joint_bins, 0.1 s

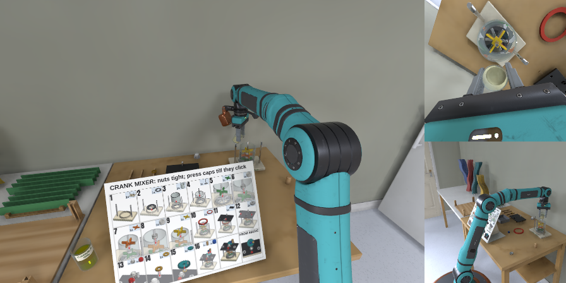R joints -13 19 77 -2 86 -52, 823 170 952, -3 -5 -100, -91 42 0, 43. Base. Camera -66 252 1393, 88 6 -47, 7 -100 -1

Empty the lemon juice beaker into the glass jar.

131 125 133 140 118 122 77 128 128 128
